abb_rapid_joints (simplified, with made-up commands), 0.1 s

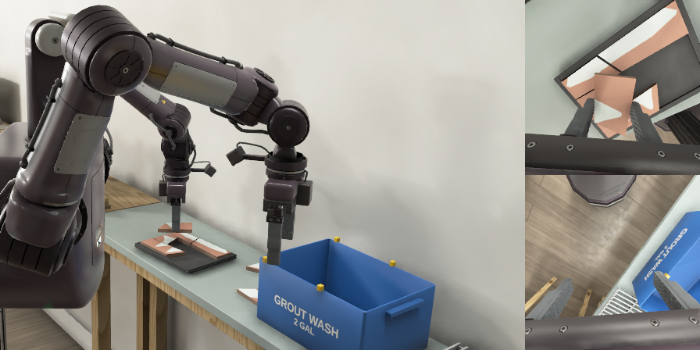R joints 161 14 -140 105 -48 59 -170, 449 -105 271, 0 0 -100, 31 95 0, 110. L joints 14 136 -49 120 -44 25 -75, 262 531 75, 0 0 -100, 1 -100 0, 48. Torso joints 648. Base. Camera 290 -1174 695, 11 96 -27, 99 -10 5
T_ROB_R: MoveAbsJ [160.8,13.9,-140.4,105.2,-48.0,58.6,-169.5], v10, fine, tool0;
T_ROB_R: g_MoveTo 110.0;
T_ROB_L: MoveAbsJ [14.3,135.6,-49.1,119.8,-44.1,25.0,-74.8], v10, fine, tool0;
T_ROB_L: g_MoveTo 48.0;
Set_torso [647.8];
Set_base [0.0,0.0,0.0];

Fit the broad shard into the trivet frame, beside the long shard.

T_ROB_R: MoveAbsJ [160.8,13.9,-140.5,105.1,-48.0,58.7,-169.6], v10, fine, tool0;
T_ROB_L: MoveAbsJ [15.1,134.3,-43.1,125.7,-47.6,22.8,-92.4], v300, fine, tool0;
T_ROB_L: g_MoveTo 38.0;
Set_base [-0.1,0.1,0.0];
